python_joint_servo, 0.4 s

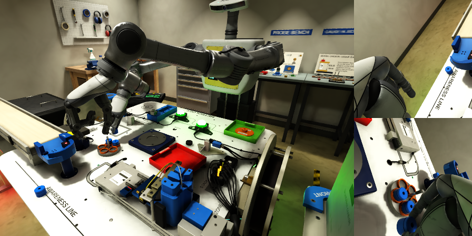R joints 55 56 -64 112 37 -65 32, 691 -206 68, 19 -28 -94, 80 59 -1, 11, tips 15 31 134, 17 71 135, 7 47 71, -11 44 63. L joints 87 21 -48 40 64 -67 9, 897 86 235, 0 0 -100, -92 40 0, 26, tips 14 -22 134, 16 -80 136, 7 -47 80, -11 -44 72. Torso joints 712. Base. Camera 1055 521 450, -67 -62 -40, -68 74 0
right.servo_j([0.966, 0.969, -1.117, 1.963, 0.647, -1.130, 0.558])
right.gripper.move(0.011)
right.move_thumb(0.015, 0.031, 0.134)
right.move_index(0.017, 0.071, 0.135)
right.move_middle(0.007, 0.047, 0.071)
right.move_ring(-0.011, 0.044, 0.063)
left.servo_j([1.511, 0.368, -0.835, 0.698, 1.108, -1.171, 0.154])
left.gripper.move(0.026)
left.move_thumb(0.014, -0.022, 0.134)
left.move_index(0.016, -0.080, 0.136)
left.move_middle(0.007, -0.047, 0.080)
left.move_ring(-0.011, -0.044, 0.072)
torso.move(0.712)
base.move(0.000, 0.000, 0.000)

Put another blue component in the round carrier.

right.servo_j([1.136, 0.915, -1.160, 1.705, 0.982, -0.892, 0.113])
right.gripper.move(0.000)
right.move_thumb(0.016, 0.042, 0.131)
right.move_index(0.018, 0.059, 0.132)
right.move_middle(0.007, 0.047, 0.068)
right.move_ring(-0.011, 0.045, 0.061)
left.servo_j([1.513, 0.368, -0.835, 0.697, 1.109, -1.173, 0.154])
left.move_index(0.016, -0.081, 0.136)
left.move_ring(-0.011, -0.044, 0.071)
torso.move(0.710)
